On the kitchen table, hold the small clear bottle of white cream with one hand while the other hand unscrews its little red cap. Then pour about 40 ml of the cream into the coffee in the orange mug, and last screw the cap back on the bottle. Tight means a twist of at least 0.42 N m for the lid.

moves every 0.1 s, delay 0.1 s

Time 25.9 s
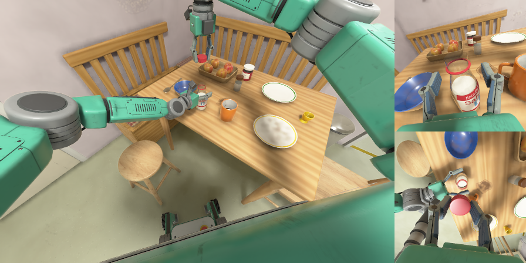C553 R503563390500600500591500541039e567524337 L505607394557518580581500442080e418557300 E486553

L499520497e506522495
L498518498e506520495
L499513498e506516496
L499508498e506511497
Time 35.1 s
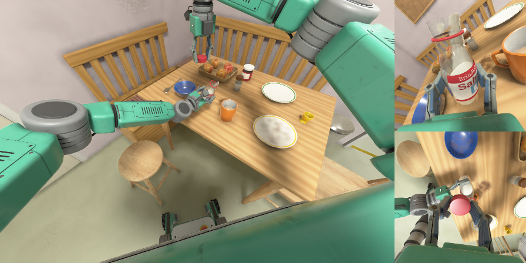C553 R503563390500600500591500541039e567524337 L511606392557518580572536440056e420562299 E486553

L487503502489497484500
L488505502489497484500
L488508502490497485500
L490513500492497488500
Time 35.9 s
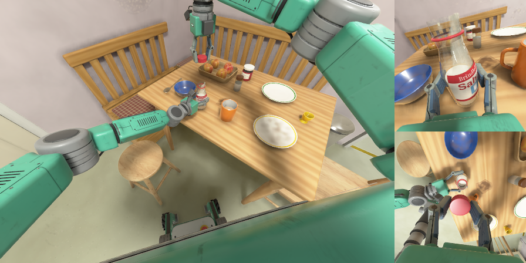C553 R503563390500600500591500541039e568524337 L505615394558517580581500442056e417577292 E486553

hold
hold
hold
R500511499
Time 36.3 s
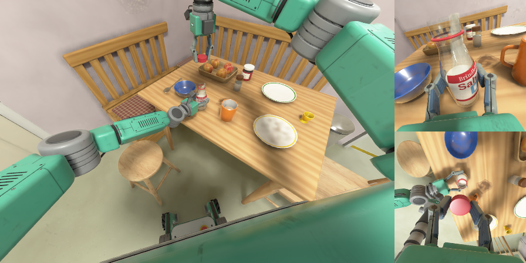C553 R503563390500600500591500541039e568524337 L505616394557517580581500442056e418578292 E486553

R500525500
R501537502
R501541502e500524502
R500539501e498525502
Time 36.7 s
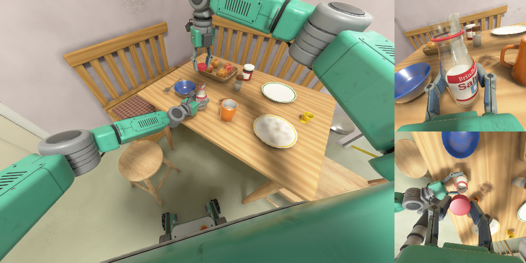C553 R503576391500600500591500541039e569530338 L505616394557517580581500442056e418578292 E486553

R500534501e497521501
R500526501e496514501
R500521500e496513500
R500514499
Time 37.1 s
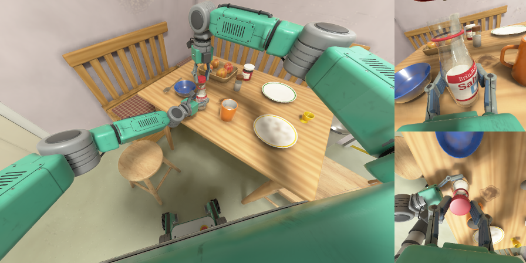C553 R503588392500600500591500541039e569536338 L505616394558517580581500442056e418578292 E486553

R500510498
R500505498
hold
hold
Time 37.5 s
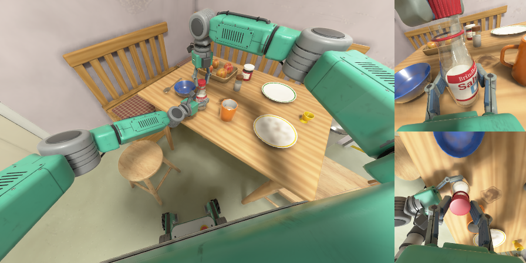C553 R503591392500600501591500541039e569538338 L505616394557517580581500442056e418578292 E486553

R499501500
R499500501
R500500501
R501500500
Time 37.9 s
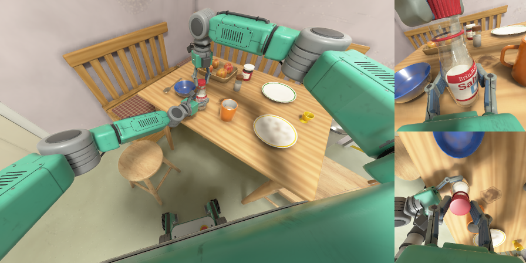C553 R503591393500600500591500541039e569538338 L505616394557518580581500442056e418578293 E486553

R501499498
R501498497
R500498497
R499499498
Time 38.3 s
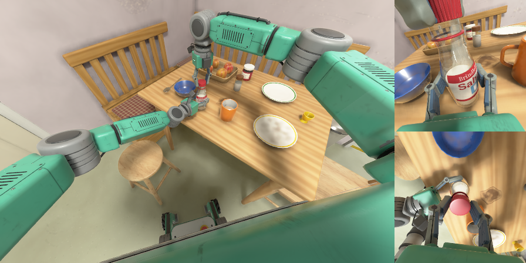C553 R504592393500600500591500541039e570538338 L505616394557517580581500442056e418578292 E486553

L499497498
hold
hold
hold
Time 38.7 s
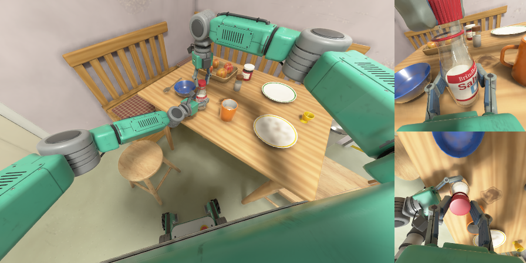C553 R504592392500600500591500541039e569538338 L505616394558517580581500442056e418578292 E486553

hold
R499498498
hold
hold
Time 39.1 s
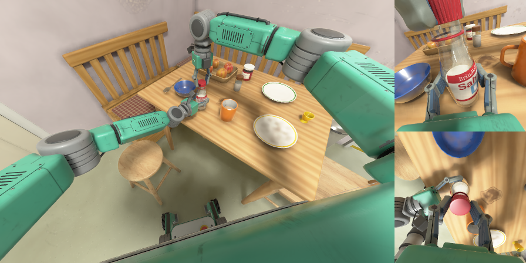C553 R503592392500600500591500541039e569538338 L505616394558517580581500442056e418578292 E486553

R499500499
R499502499
R499504498
R499503498500501500500
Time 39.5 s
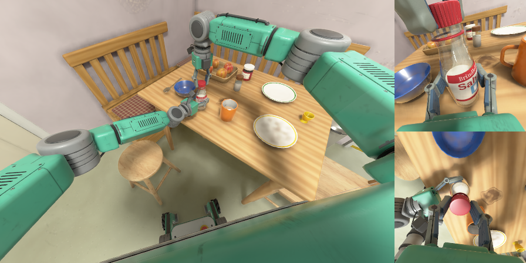C553 R503593392500600500591500541039e569539338 L505616394558517580581500442056e418578292 E486553

R500501498500509500500
R500501499500520500500
R500501499500535500500e495506500
R499501499500547499500
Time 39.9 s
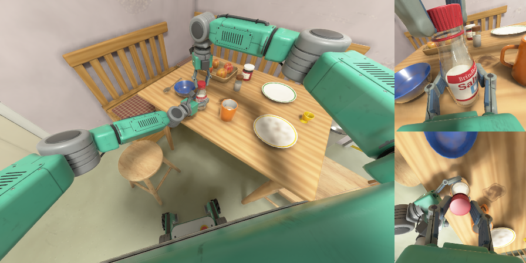C553 R503593393500600500597500524039e569539338 L505616394558518580581500441056e418578292 E486553

R499501498500554499500
R499501498500555500500e496503500
R500501498500555500500
R499501498500554500500e496508499
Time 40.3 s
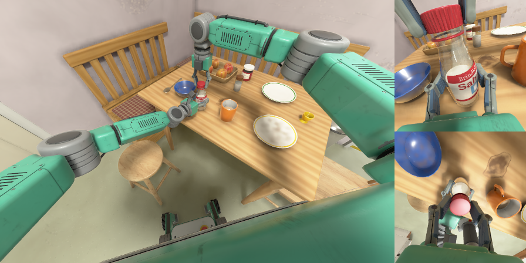C553 R503593393500600500588500453039e569539338 L505616394558517580581500442056e418578292 E486553

R499501498500555500500
R499501498500555500500
R499501499500555500500e494503500
R499501499500555500500
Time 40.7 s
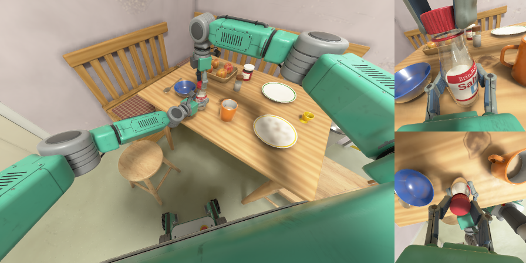C553 R503594392500600500531500405039e569540338 L505616394558517580581500441056e418578292 E486553

R499501499500555500500e496505499
R499501498501555500500
R499501499501555500500e495506500
R499501499500554501500
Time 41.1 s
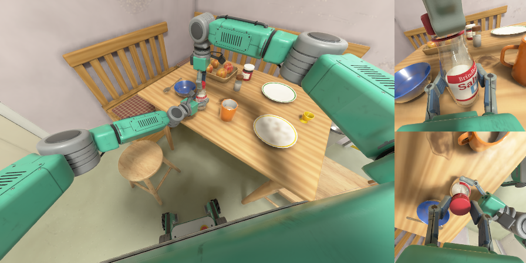C553 R503594392501600500449501414039e569540338 L505616394558518580581500442056e418578292 E486553

R499501499500555501500
R499501499501555500500e497504499
R499501499501555500500
R499501499500555501500e496507500
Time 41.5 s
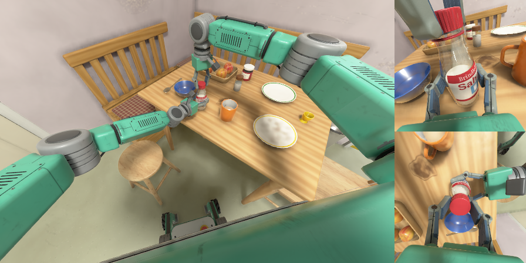C553 R503594392501600500407501464039e569541338 L505616394558518580581500442056e418578292 E486553

R499501499500555501500
R499501499501555500500e497505499
R499501499501555500500
R499501499501553501500e496504501
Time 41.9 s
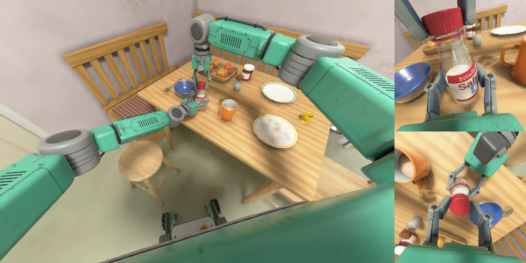C553 R503594392501600500407501538039e568542338 L505616394558518580581500442056e418578292 E486553

R500500500501549501500
R500500500501543500500e497505499
R499500499501537500500
R499500499501532500500
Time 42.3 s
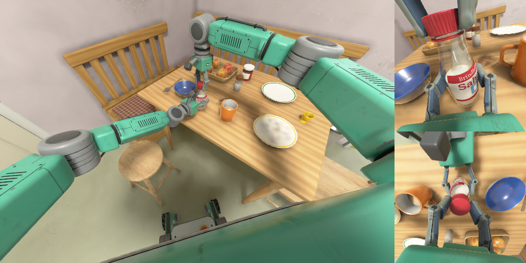C553 R503594392501600499448501585039e568542338 L505616394559518579580500440056e418578292 E486553

R500500499501526500500
R500500500501521501500
R499500500501513501500
hold
